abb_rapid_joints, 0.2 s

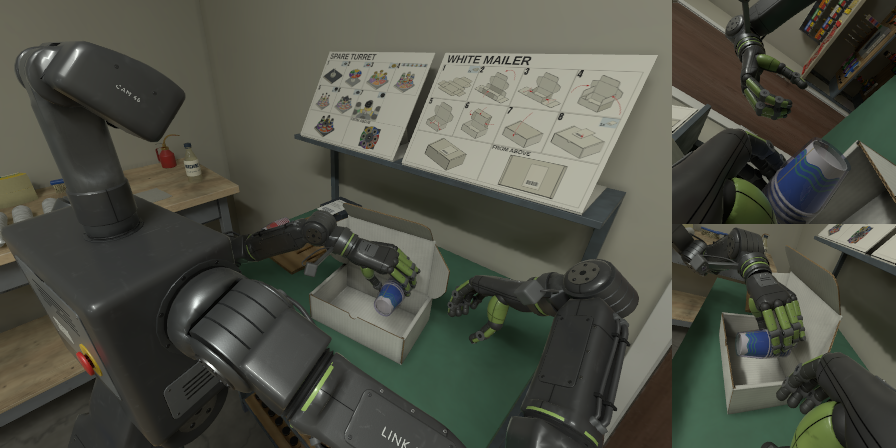R joints 15 66 9 91 113 -97 -39, 379 -396 1046, -18 31 -93, 59 80 16, 43, tips 15 18 124, 21 76 125, 4 76 125, -12 76 122, -28 78 109. L joints 51 -1 -60 94 48 -51 -19, 431 -235 1014, 32 -41 -85, 1 90 -43, 48, tips 15 -10 124, 21 -73 125, 4 -73 125, -13 -71 121, -28 -90 109. Torso joints 457. Base. Camera -118 -460 1501, 72 51 -48, 57 -82 -1
T_ROB_R: MoveAbsJ [15.4,65.7,9.4,90.6,112.7,-96.6,-38.6], vmax, fine, tool0;
T_ROB_R: g_MoveTo 43.3;
T_ROB_R: Set_thumb [15.0,17.7,124.3];
T_ROB_R: Set_index [20.9,75.8,125.4];
T_ROB_R: Set_middle [4.2,76.1,125.2];
T_ROB_R: Set_ring [-12.4,76.4,121.7];
T_ROB_R: Set_little [-27.6,78.4,109.1];
T_ROB_L: MoveAbsJ [51.3,-0.5,-60.2,94.2,48.2,-50.6,-18.6], vmax, fine, tool0;
T_ROB_L: g_MoveTo 48.3;
T_ROB_L: Set_thumb [15.2,-9.8,124.3];
T_ROB_L: Set_index [20.9,-73.1,125.2];
T_ROB_L: Set_middle [4.0,-73.2,124.9];
T_ROB_L: Set_ring [-12.6,-71.3,121.2];
T_ROB_L: Set_little [-27.6,-90.3,108.9];
Set_torso [456.9];
Set_base [0.0,0.0,0.0];

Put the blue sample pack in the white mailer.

T_ROB_R: MoveAbsJ [15.4,65.7,9.3,90.5,112.7,-96.6,-38.6], vmax, fine, tool0;
T_ROB_R: g_MoveTo 43.2;
T_ROB_R: Set_thumb [15.1,17.4,124.3];
T_ROB_R: Set_index [20.9,75.5,125.4];
T_ROB_R: Set_middle [4.1,76.9,125.2];
T_ROB_R: Set_ring [-12.4,76.2,121.7];
T_ROB_R: Set_little [-27.2,78.2,108.8];
T_ROB_L: MoveAbsJ [49.4,-0.3,-61.5,90.4,48.7,-46.5,-21.8], vmax, fine, tool0;
T_ROB_L: g_MoveTo 33.8;
T_ROB_L: Set_thumb [15.3,-20.1,124.4];
T_ROB_L: Set_index [20.9,-67.7,124.3];
T_ROB_L: Set_middle [4.1,-71.0,124.4];
T_ROB_L: Set_ring [-12.5,-69.4,120.8];
T_ROB_L: Set_little [-27.6,-90.4,109.0];
Set_base [0.0,-0.1,0.0];
